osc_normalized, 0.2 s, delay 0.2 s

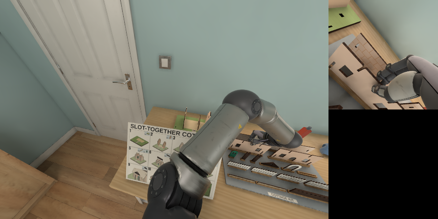R -297 -539 106, 0 0 -100, 0 -100 0, 0, tips 13 33 104, 20 45 105, 5 45 105, -8 34 51. Base. Head -75 40. Camera 70 -85 630, 21 -74 -64, -96 -27 0

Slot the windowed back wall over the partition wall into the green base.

[0.008, -0.003, 0.179, 0.000, 0.000, 0.000, 1.00, 0.000, 0.000, 0.000, 0.000, 0.000, 0.000, 0.000, 0.000, 0.000, 0.000, 0.006, -0.006, 0.000, 0.000, 0.000, 0.000, 0.000]
